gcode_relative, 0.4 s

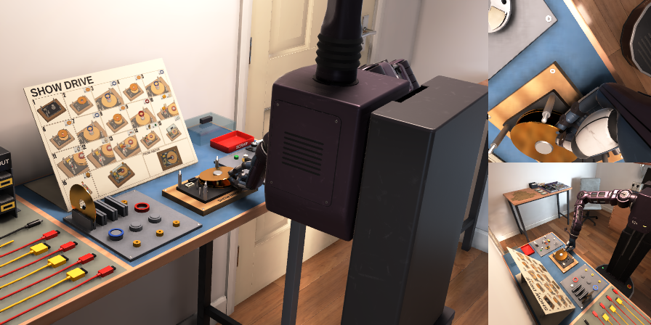R 470 -336 55, 95 12 -30, -30 6 -95, 0, tips 13 33 104, 22 42 105, 6 44 105, -8 36 47, -18 35 43. Base. Camera -380 842 754, 52 -75 -41, -81 -59 6

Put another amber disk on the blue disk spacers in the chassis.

G91 G1 X0.0 Y0.0 Z0.0 A0.0 B0.0 C0.0 S12.8
M100 (thumb) -0.6 -11.1 1.8
M100 (index) 0.1 12.1 1.1
M100 (middle) 0.0 10.3 1.2
M100 (ring) 0.1 -1.2 3.1
M100 (little) -0.3 -0.5 2.6
